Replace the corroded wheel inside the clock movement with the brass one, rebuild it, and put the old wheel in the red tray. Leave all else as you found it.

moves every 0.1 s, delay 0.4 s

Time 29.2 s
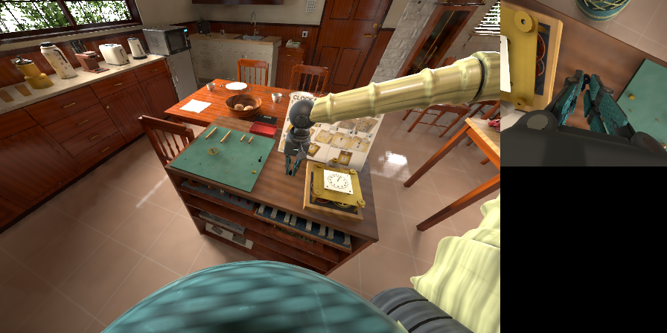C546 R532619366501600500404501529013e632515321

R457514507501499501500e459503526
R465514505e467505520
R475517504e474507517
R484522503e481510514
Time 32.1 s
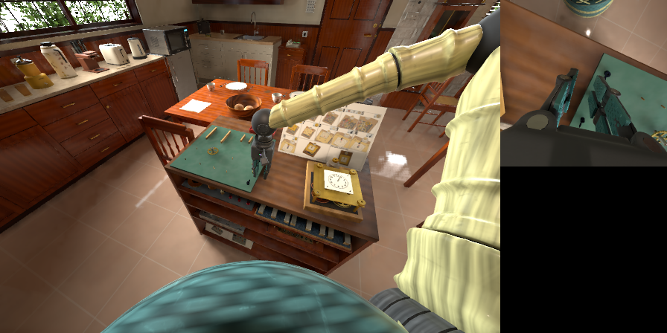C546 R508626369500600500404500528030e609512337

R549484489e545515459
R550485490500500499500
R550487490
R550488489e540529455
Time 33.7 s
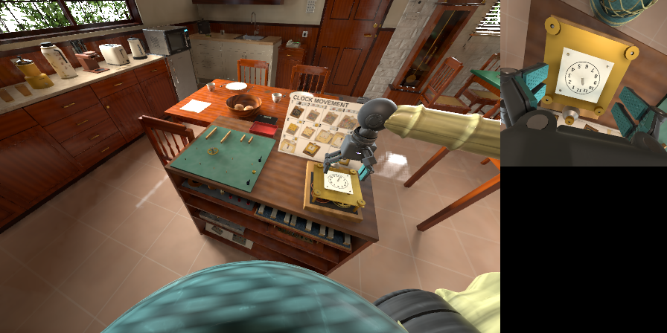C546 R580614354500600500404500528112e672551277

R500509500
R500518500
R500518500
R500511501
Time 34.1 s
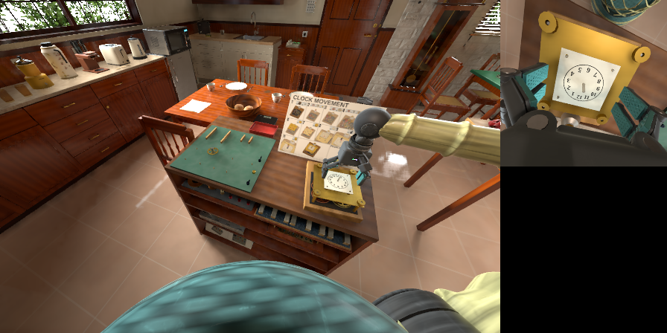C546 R580619354500600500404500528112e672551277

hold
R499501499
R499500499500500500482
R500500500
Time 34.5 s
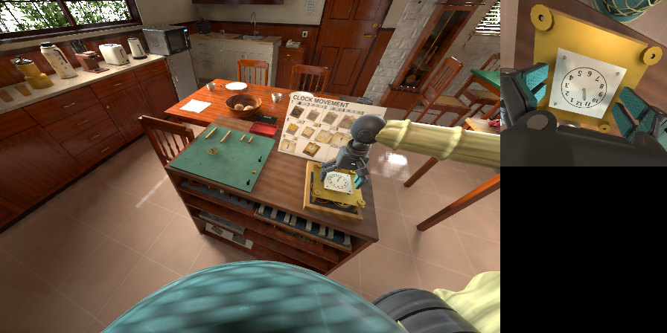C546 R580625354500600500404500528112e672552278

hold
hold
hold
hold
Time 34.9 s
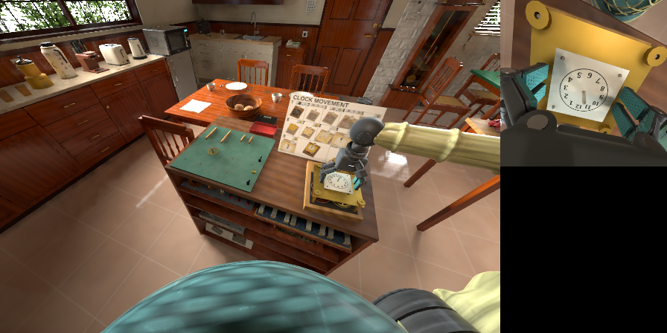C546 R580626354500600500404500528112e672552278

R500493500
R500485500
R500478500
R499474500
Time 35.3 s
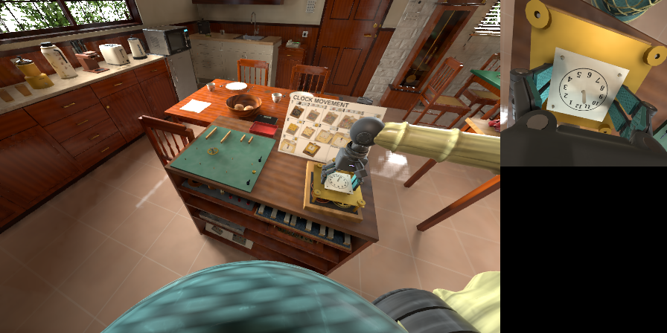C546 R580626355500600500404500528099e672553278

R496472503e497489502
R491474509e493482510
R480484520500501500500e483464525
R471497530e472451538
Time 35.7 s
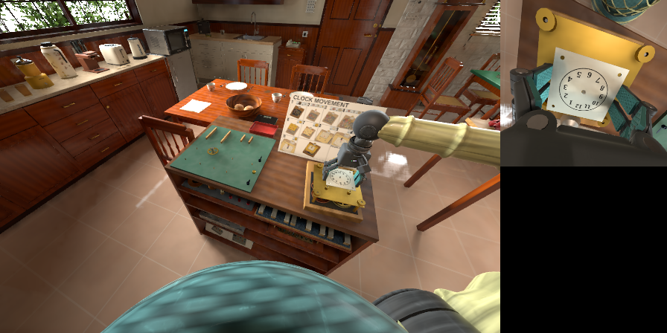C546 R580619355500600500404500528099e672551277

R465505536500501500500e465453546
R463508539e462464549
R463509540501501501500e461473549
R463510540501502501500e460479547
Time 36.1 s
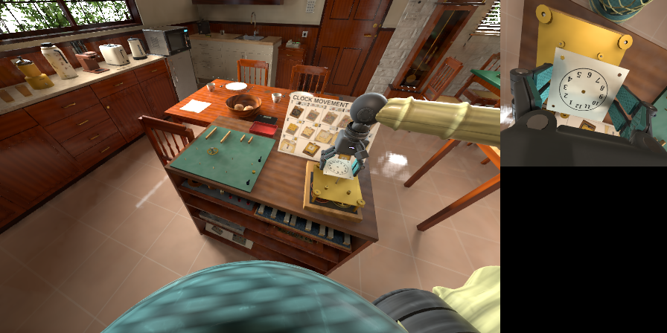C546 R574611361500600500404500529099e667542283

R462510539e460485545
R461510539e460489543
R462510539501501501500e459493541
R463510540e459497539
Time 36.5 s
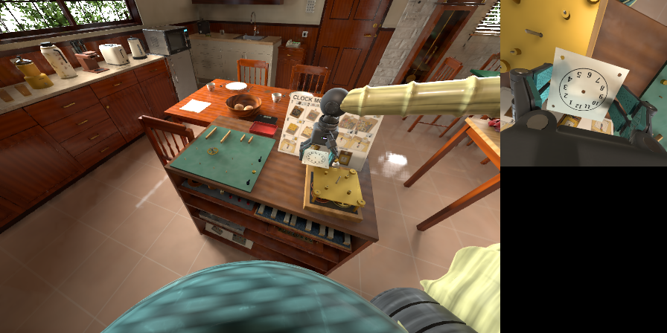C546 R558615378501600499405501530099e651524304

R463510540501501500500e459501538
R463510540501501500500e458503536
R463510539e458505533
R463510539502501501500e458508532
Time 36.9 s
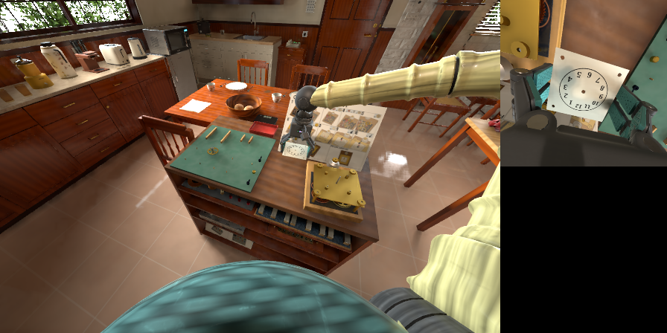C546 R542619395500600499405501532099e632519323

R463510540502502500500e458511530
R462510540e456513529
R462511540501501500500e456515527
R463510540e456516525
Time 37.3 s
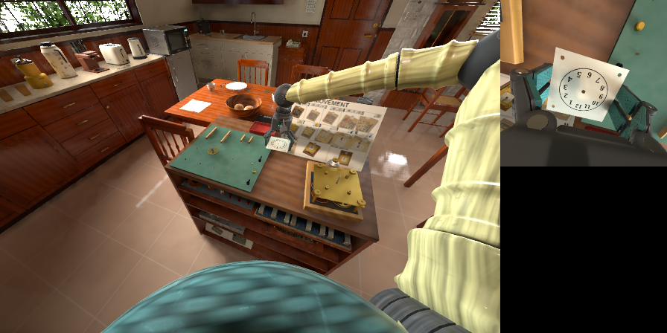C546 R526624412501600499405501532099e613520339

R464511540501501501500e455519524
R464510539e456521521
R468509534501501500500e458520518
R473509529e464519514
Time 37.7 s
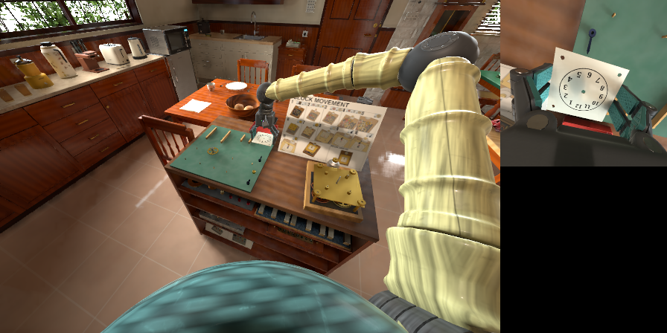C546 R509628429501600499406501534099e594525352

R480512522502501500500e473518511
R487518515
R494522509501501500500
R498522504
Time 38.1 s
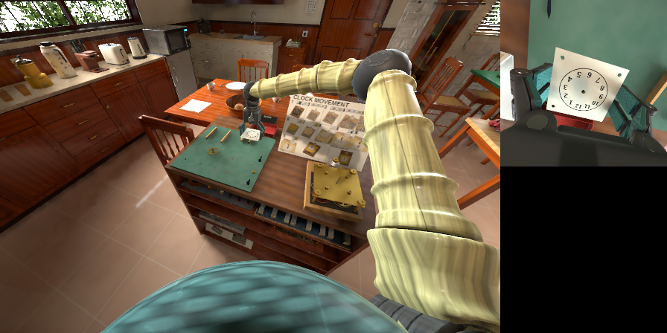C546 R494633444500600499407501536099e574534362

R500516501
R500508499
hold
hold
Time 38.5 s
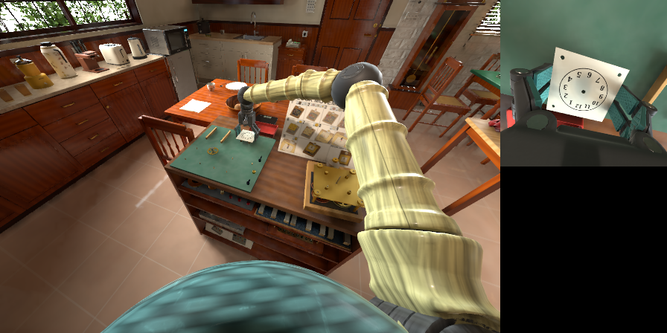C546 R489641450500600499407501537099e564542366

R500503500
hold
R500500500500500500500
hold
hold
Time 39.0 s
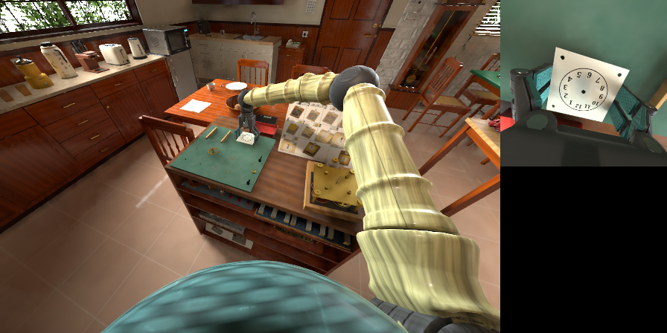C546 R489644450500600500407500537099e564544366

hold
R500499500
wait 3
R499499500500500500513
R499500500
R500500499
hold
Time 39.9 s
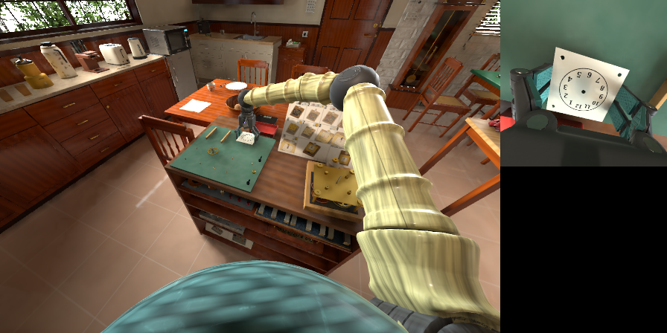C546 R489643450500600500407500537099e564544366

hold
hold
hold
R500494500
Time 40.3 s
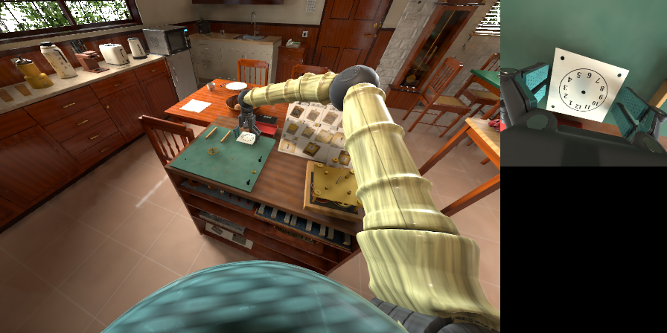C546 R489644450500600500407500537112e564544366

R500486500
R502477496500502500500
R506470490500505500460e513479492
R513473479500507500460e523475489
R520481467500508500460e532472485
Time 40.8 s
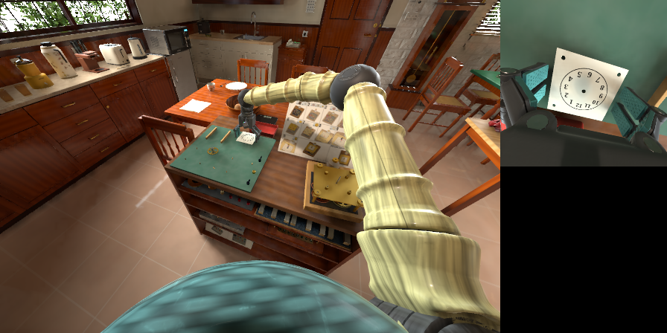C546 R489642450500600500407500537112e564543366

R525488460500509499460e536472482
R526490457499509500468e538473479
R526490455499509500500e537475478
R527489455499509500500e537477477
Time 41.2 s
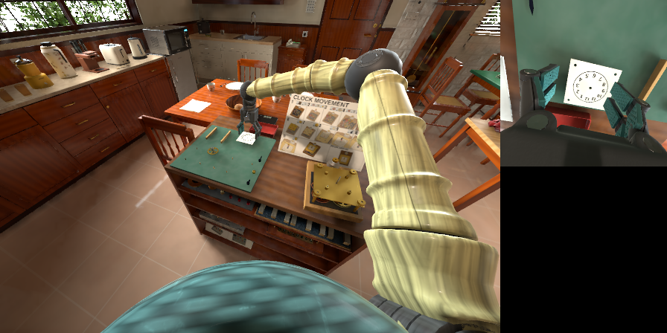C546 R493631444500600500410500544075e570534363

R527489455499509500500e535477475
R527490455499509500500e534479474
R527490455499509499500e533482474
R527490456499509500500e533483472
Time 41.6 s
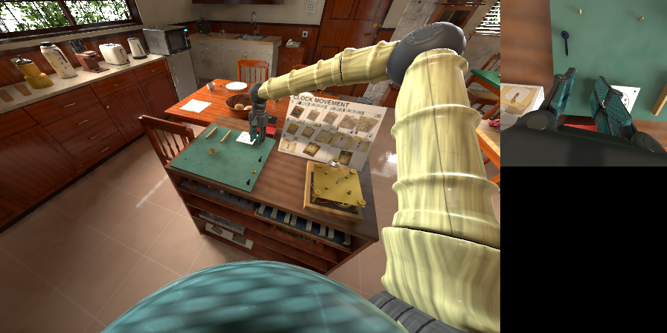C546 R504627425500600501417499556036e586522354

R527490455499509500500e532484471
R527490455498509500500e532486470
R527490455498509499500e532488469
R527490456499509499500e532490467
